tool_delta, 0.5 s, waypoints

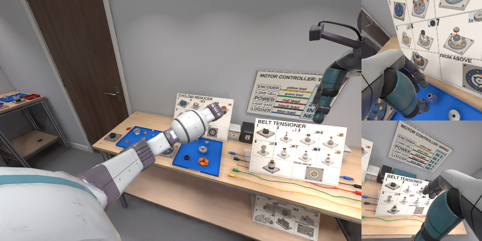R 401 183 366, 0 100 0, 66 0 75, 119, tips 21 -13 152, 30 130 154, 6 130 155. L 122 582 778, -2 100 1, 62 2 -79, 24, tips 21 -36 153, 33 -80 154, 9 -80 155. Camera 665, 0 53 85, 100 0 0

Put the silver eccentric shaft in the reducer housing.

R501499499500500500500 L505497540501501499501t500500500m500500500
